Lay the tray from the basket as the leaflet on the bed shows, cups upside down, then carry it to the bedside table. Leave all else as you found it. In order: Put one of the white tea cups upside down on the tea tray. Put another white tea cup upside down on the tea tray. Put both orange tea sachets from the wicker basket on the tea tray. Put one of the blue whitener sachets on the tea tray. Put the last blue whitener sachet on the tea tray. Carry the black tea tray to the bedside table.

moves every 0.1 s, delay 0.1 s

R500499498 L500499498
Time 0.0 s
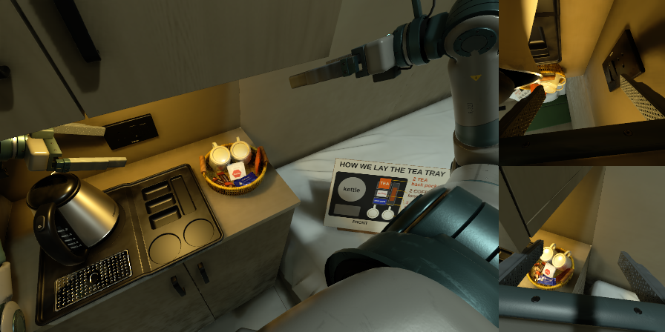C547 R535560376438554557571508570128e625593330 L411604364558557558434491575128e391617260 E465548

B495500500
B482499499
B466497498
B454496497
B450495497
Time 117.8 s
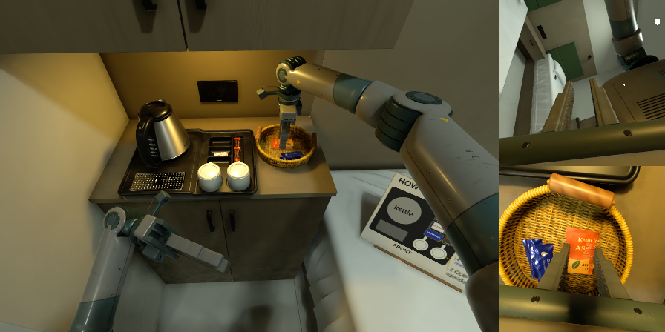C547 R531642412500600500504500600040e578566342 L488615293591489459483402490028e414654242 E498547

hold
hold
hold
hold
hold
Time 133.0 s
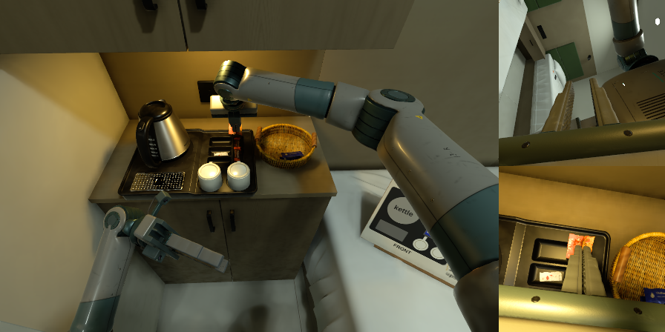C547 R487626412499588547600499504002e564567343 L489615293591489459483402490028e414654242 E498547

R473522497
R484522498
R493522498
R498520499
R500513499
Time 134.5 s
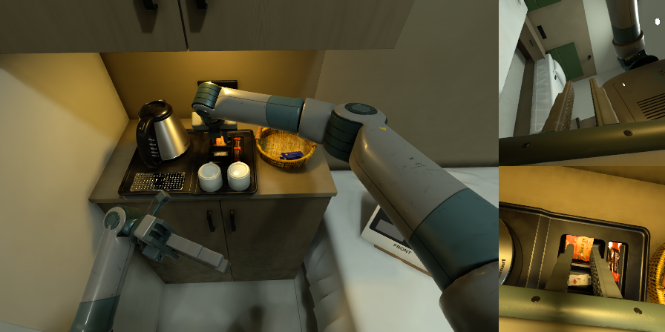C547 R475636409498588547600500505028e553572342 L489615293591489459483402490028e414654242 E498547

R525470508495501500503
R533469510494500500500
R539470510494500500500
R545475505495499500500
R550481500496499500500
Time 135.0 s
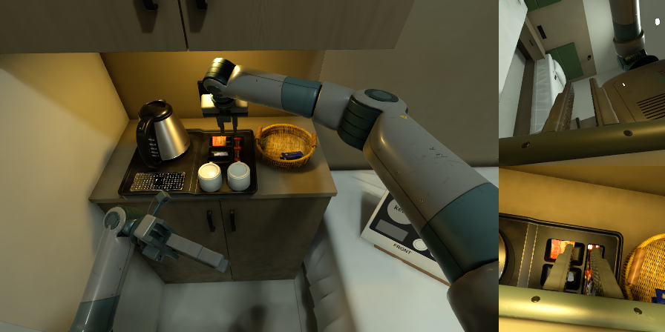C547 R485625412498591542600500504031e561565343 L489615293591489460483402490028e414654242 E498547

R558488494496498500500
R564492490497498500500
R567497487496498500500
R566501485495498499500
R561508481491498499500
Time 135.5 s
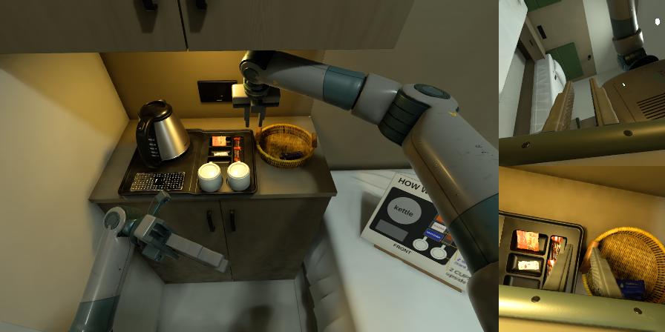C547 R510620410497593537600500507031e586563341 L488615293591489460483402490028e414654242 E498547

R556516478488498499500
R552524474484498499500
R548528473482498498500
R540526475483498498500e516506493
R530520480486498499500
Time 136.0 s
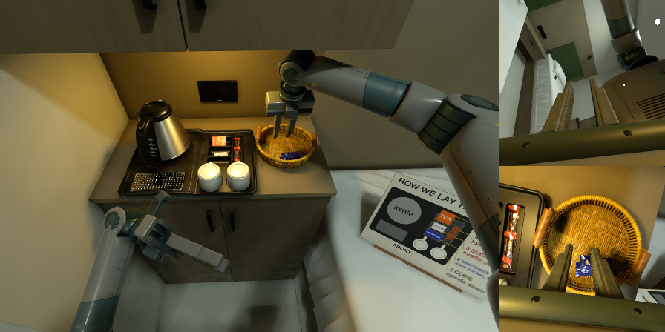C547 R530627402498598522600500509031e599566336 L488615293591489460483402490028e414654242 E498547

R519512487491499499500
hold
hold
hold
hold
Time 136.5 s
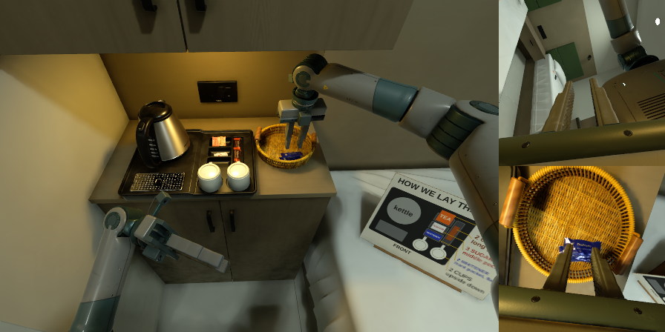C547 R537633397499600509599500511031e602567335 L488616293591489459483402490028e414654242 E498547

R500506498497500499500
R500513497494500499500
R500519497492500499500
R500519497493500499500
R501517498
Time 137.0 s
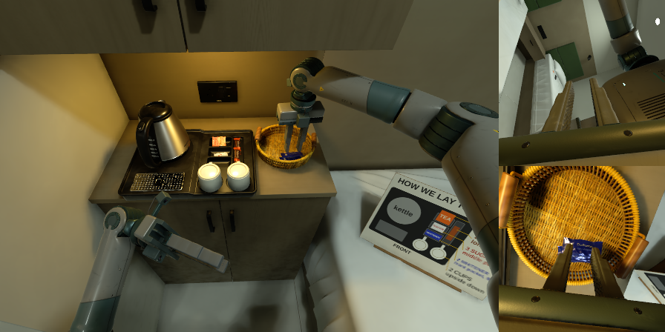C547 R538637397500600503599500511031e599568336 L488616293591489459483402490028e414654242 E498547

R500513498498500500500
R500508498
hold
hold
R500500499500500500497
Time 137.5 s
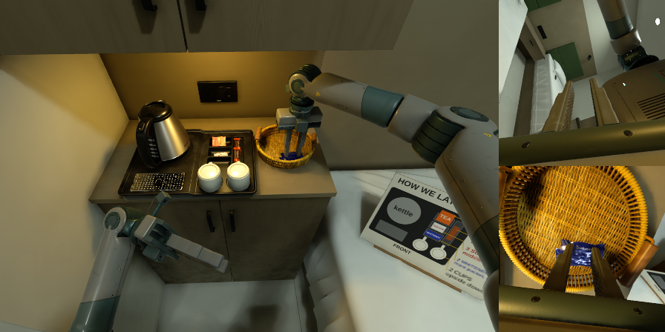C547 R538641397500600500599500511031e597571336 L488616293591489459483402490028e414654242 E498547

hold
R500499499500500500497
hold
R500499499500500500497
hold
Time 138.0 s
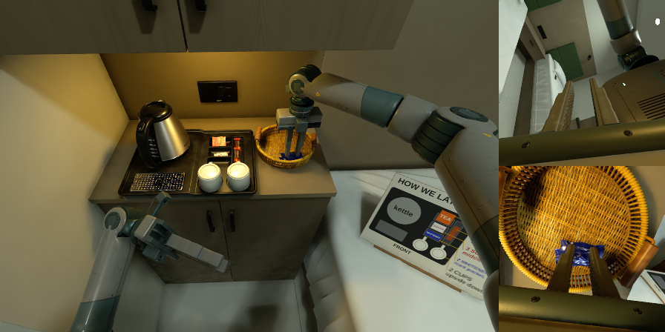C547 R538642397500600500599500511022e597571336 L488616293591489459483402490028e414654242 E498547

R500499499500500500497
hold
R500499499500500500497
hold
R500499499501500500497
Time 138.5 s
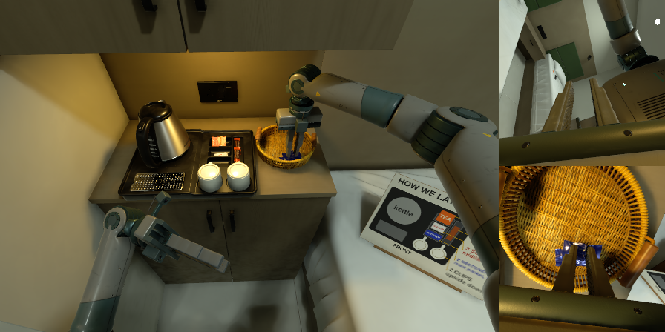C547 R538642397500600499599500511016e597571336 L488616293591489459483402490028e414654242 E498547

hold
R501499499500500500497
hold
R500499499500501500497
hold
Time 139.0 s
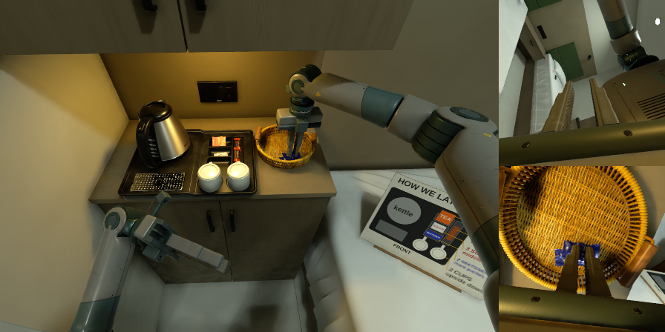C547 R538642397500600500599500511005e597571336 L488616293591489459483402490028e414654242 E498547

R500499499500500500497
hold
hold
R500496499
R499489499501500500500
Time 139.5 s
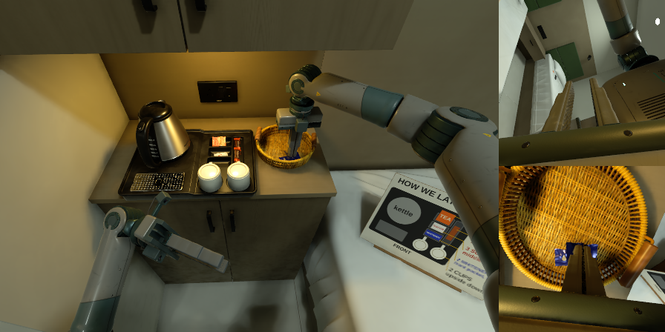C547 R538642397500600499599500511002e597571336 L488616293591489459483402490028e414654242 E498547

R498484501503500500507
R497483503506501500500
R494482506510501500500
R491480509515502501500
R488477511518502501500
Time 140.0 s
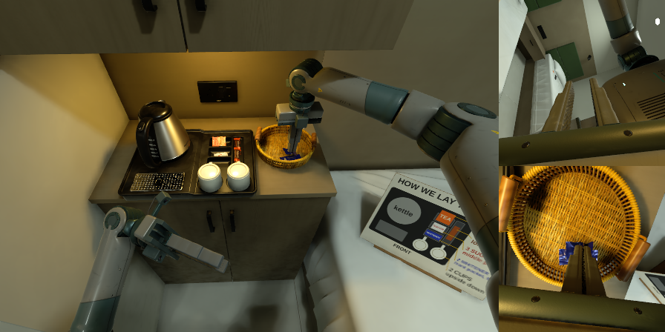C547 R537636398500600507600499510002e599569336 L488616293591489459483402490028e414654242 E498547

R487476512520502501500
R488477511518501501500
R490481509515501501500
R493486507511501501500
hold
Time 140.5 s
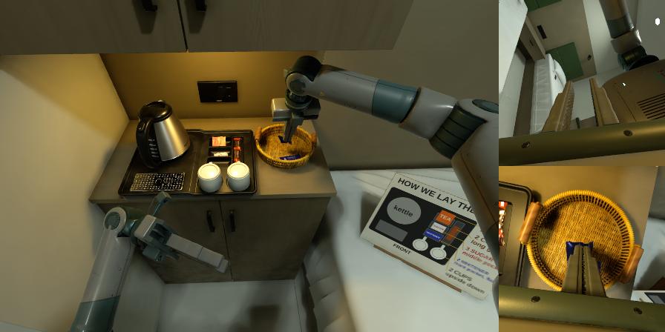C547 R532628403499595530600499508002e603566335 L488616293591489459483402490028e414654242 E498547

hold
hold
hold
R490495494501500500500
R479491488502501501500
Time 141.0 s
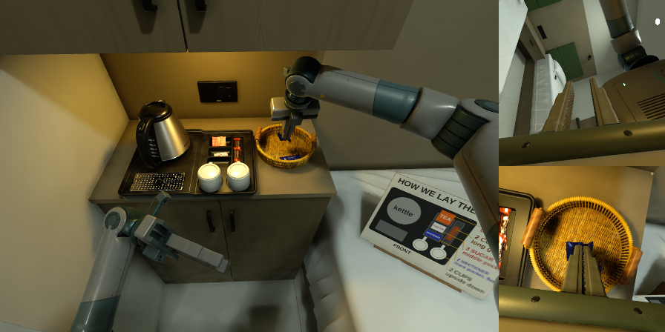C547 R531627403499594534600499507002e603566334 L488616293591489459483402490028e414654242 E498547

R463486480504501501500
R453484474505502501500
R443486470504502501500
R439491468503502501500
R437498470500501500500e452502514
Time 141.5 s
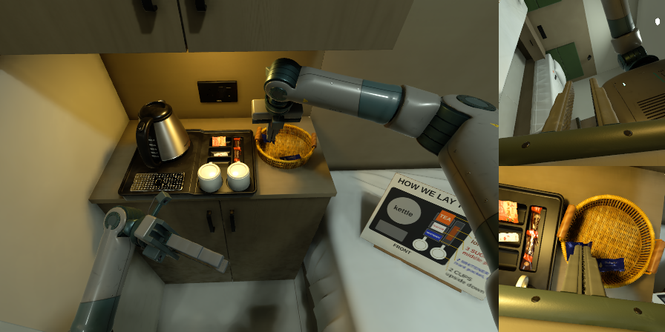C547 R513622394498592539600500505002e593566338 L488616293591489459483402490028e414654242 E498547

R438505474497501500500e447503513
R439513481491500500500e440504512
R440520487486500500500
R443524492482500500500
R447525494482500500500
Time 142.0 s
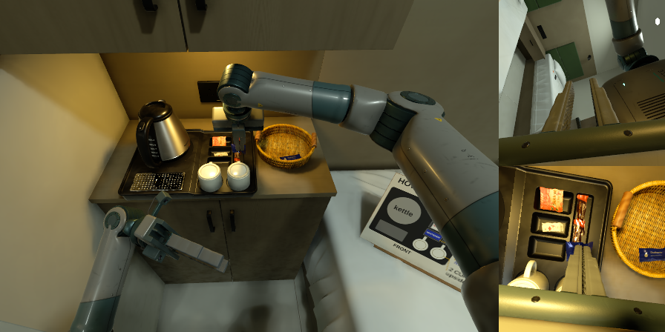C547 R489627387499596527600500504002e570567343 L489615293591489459483402490028e414654242 E498547

R458523496484500500500
R469521497489500500500
R482521498493500500500
R492522498
R498521499
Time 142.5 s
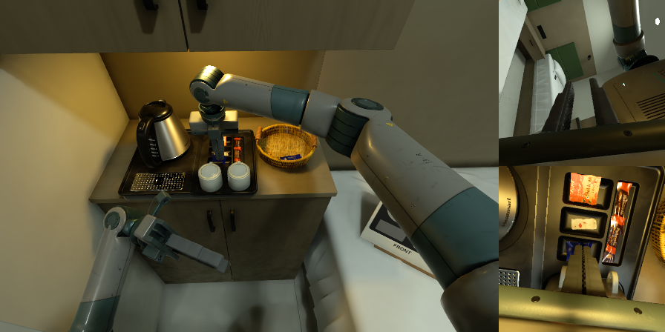C547 R476636386500599511600499504002e553571342 L489615293591489459483402490028e415654242 E498547

R500519500
R500513499
R500507498500500500524
hold
hold
